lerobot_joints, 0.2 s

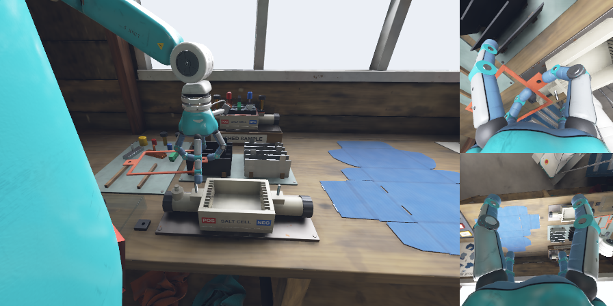R joints 112 17 -52 63 101 -116 -15, 417 30 481, 0 0 -100, 0 100 0, 126, tips 0 -73 123, 72 0 123, 0 72 123, -72 0 123. L joints 56 94 -84 124 -101 59 12, 316 427 95, 0 0 -100, 83 -56 0, 27, tips 0 20 111, 75 0 122, 0 -20 111, -84 0 118. Torso joints 508. Base. Head 53 28. Camera 131 73 324, 54 70 -47, 79 -61 0
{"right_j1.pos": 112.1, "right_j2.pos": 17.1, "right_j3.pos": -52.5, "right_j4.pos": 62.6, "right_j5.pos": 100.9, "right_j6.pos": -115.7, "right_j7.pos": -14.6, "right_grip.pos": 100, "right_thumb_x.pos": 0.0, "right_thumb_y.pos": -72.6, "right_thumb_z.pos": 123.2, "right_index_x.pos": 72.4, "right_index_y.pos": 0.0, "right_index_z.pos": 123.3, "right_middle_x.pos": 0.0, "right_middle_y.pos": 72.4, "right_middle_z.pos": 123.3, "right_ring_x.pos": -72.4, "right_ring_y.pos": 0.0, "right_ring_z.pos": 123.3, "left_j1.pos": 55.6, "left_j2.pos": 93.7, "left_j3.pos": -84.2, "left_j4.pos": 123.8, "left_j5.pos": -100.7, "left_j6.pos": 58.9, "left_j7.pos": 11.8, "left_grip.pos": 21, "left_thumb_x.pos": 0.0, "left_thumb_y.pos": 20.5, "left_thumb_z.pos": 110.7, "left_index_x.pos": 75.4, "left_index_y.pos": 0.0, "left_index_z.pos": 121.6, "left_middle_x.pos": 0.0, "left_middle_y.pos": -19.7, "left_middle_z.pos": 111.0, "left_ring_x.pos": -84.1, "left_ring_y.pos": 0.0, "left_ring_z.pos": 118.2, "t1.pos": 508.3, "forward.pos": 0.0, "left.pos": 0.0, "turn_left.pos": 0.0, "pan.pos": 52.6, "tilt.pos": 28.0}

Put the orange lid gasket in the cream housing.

{"right_j1.pos": 111.3, "right_j2.pos": 17.2, "right_j3.pos": -52.6, "right_j4.pos": 63.6, "right_j5.pos": 100.7, "right_j6.pos": -115.2, "right_j7.pos": -14.1, "right_grip.pos": 100, "right_thumb_x.pos": 0.0, "right_thumb_y.pos": -72.5, "right_thumb_z.pos": 123.2, "right_index_x.pos": 72.3, "right_index_y.pos": 0.0, "right_index_z.pos": 123.3, "right_middle_x.pos": 0.0, "right_middle_y.pos": 72.3, "right_middle_z.pos": 123.3, "right_ring_x.pos": -72.3, "right_ring_y.pos": 0.0, "right_ring_z.pos": 123.3, "left_j1.pos": 58.5, "left_j2.pos": 83.9, "left_j3.pos": -82.3, "left_j4.pos": 122.6, "left_j5.pos": -102.4, "left_j6.pos": 64.6, "left_j7.pos": 17.9, "left_grip.pos": 9, "left_thumb_x.pos": 0.0, "left_thumb_y.pos": 15.2, "left_thumb_z.pos": 107.6, "left_index_x.pos": 75.6, "left_index_y.pos": 0.0, "left_index_z.pos": 121.4, "left_middle_x.pos": 0.0, "left_middle_y.pos": -10.8, "left_middle_z.pos": 106.0, "left_ring_x.pos": -84.1, "left_ring_y.pos": 0.0, "left_ring_z.pos": 118.7, "t1.pos": 514.1, "forward.pos": -0.3, "left.pos": 0.0, "turn_left.pos": 0.0, "pan.pos": 52.5, "tilt.pos": 28.0}
